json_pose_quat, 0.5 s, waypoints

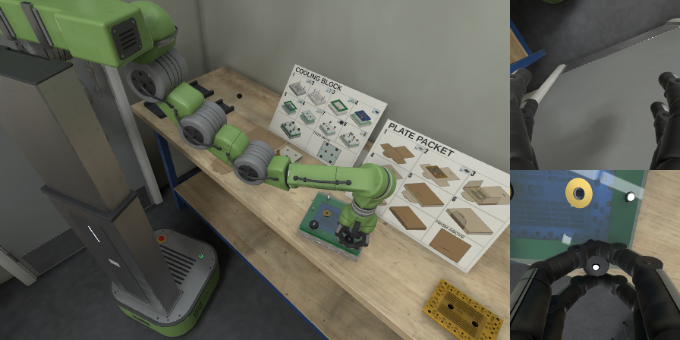R 90 -762 71, 0 0 -100, -2 -100 0, 0, tips 19 -3 146, 18 4 146, -18 6 143, -18 0 144. L 132 488 -8, 0 0 -100, -70 71 0, 126, tips 18 74 147, 18 -74 147, -18 -74 147, -18 74 147. Base. Camera -447 -696 832, 64 28 -71, 41 -91 0
{"right": {"position": [0.090, -0.762, 0.071], "rotation": [0.002, -1.000, 0.008, 0.002], "gripper": 0.000, "thumb": [0.019, -0.003, 0.146], "index": [0.018, 0.004, 0.146], "middle": [-0.018, 0.006, 0.143], "ring": [-0.018, 0.000, 0.144]}, "left": {"position": [0.132, 0.488, -0.008], "rotation": [0.001, 0.381, -0.925, 0.000], "gripper": 0.126, "thumb": [0.018, 0.074, 0.147], "index": [0.018, -0.074, 0.147], "middle": [-0.018, -0.074, 0.147], "ring": [-0.018, 0.074, 0.147]}, "base": [0.000, 0.000, 0.000]}

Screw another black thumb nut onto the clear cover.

{"right": {"position": [0.091, -0.764, 0.071], "rotation": [0.000, -0.983, 0.186, 0.000], "thumb": [0.018, 0.013, 0.138], "index": [0.018, -0.019, 0.133], "middle": [-0.018, -0.007, 0.135], "ring": [-0.018, 0.017, 0.133]}, "left": {"position": [0.133, 0.488, -0.008]}}
